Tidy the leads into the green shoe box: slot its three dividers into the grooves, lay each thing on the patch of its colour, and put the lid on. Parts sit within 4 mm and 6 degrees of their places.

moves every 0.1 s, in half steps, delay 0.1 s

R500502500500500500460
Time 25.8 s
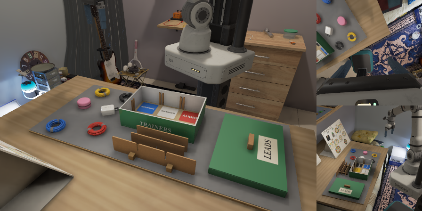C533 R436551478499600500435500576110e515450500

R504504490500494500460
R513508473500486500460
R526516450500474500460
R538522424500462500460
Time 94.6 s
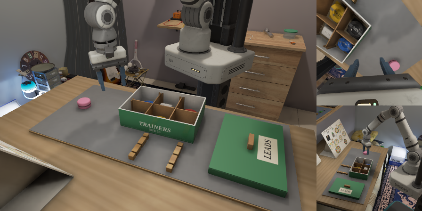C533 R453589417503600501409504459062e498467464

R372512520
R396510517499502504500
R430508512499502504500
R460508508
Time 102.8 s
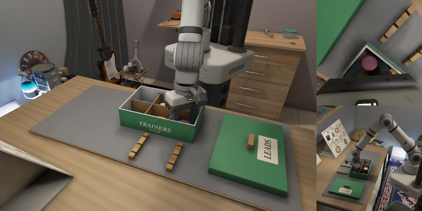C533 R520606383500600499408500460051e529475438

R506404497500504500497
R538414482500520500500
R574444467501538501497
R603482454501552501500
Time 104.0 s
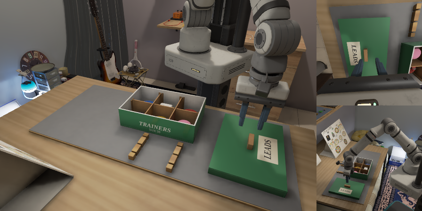C533 R563591364499600500407499537036e552477436

hold
hold
R499502501
hold
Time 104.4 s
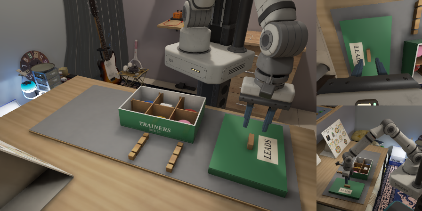C533 R564591363499600500408499539036e553477435

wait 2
R500524500499500499500
R501546501
R501558501
R501552499
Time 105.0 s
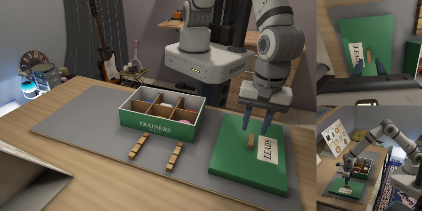C533 R564595363500600500408500539036e553479434

R501542499
R500536500
R500522500
hold
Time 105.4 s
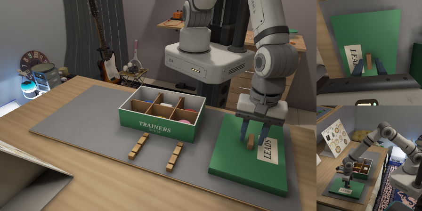C533 R565604363500600500408500539036e554484430

hold
R500502500500500500464
hold
hold
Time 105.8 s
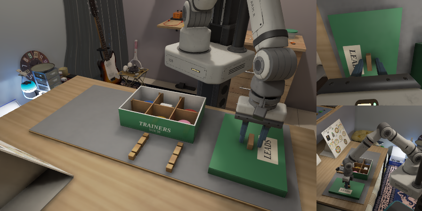C533 R565605363500600500408500539029e554484430

hold
hold
hold
hold
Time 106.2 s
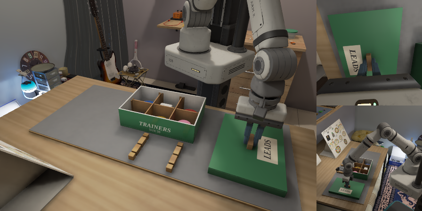C533 R565605363500600500408500539013e554484430

hold
R500472500
R500440500
R497398503500496500500
R489384508500490500500
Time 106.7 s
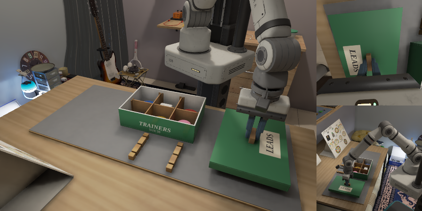C533 R565597363500600500408500539013e553481432

R453406529500464500500
R417448552500436500500
R393484567500416500500
R389498569500412500500
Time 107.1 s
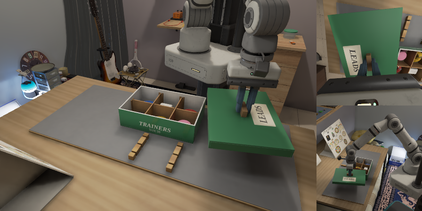C533 R553580370500600499400501509013e548469443

R387504570501410501500
R387506570501410501500
R389506569499410501500
R389506569499412501500
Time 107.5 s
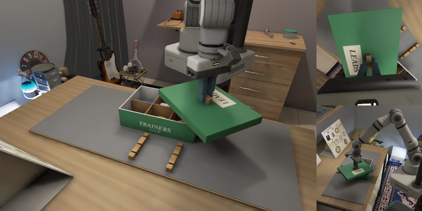C533 R531581384501600500414500450013e538462452

R391510566499416501500
R400516561501424501500
R420520550501442501500
R443522536501460501500
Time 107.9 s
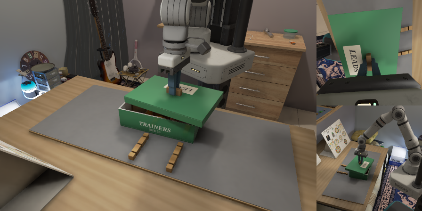C533 R510583397501600499453500412013e528459459

R471516519499480501500
R489508505
hold
R500502500
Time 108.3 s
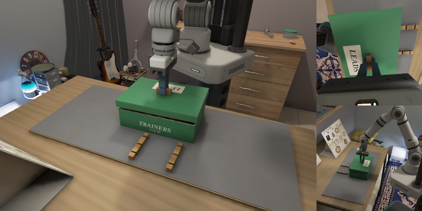C533 R504585400500600499465499406013e525459460

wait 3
R500504500
R500510500503500500500
R500514500
R501514499
